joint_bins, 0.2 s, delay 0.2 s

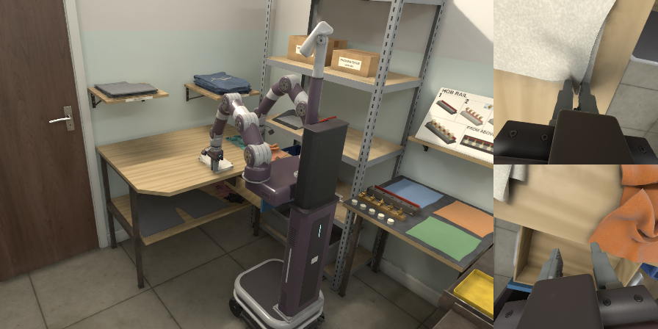R joints -6 24 16 105 -2 30 -22, 457 -148 917, 8 0 -100, 49 -87 5, 44. L joints -9 45 13 93 -2 27 -80, 499 123 826, 6 0 -100, -100 1 -6, 13. Torso joints 675. Base. Camera -1019 1168 1744, 69 -58 -43, -62 -78 6

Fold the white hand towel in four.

128 128 128 128 128 128 128 119 127 126 129 130 127 127 129 75 128 128 128 128
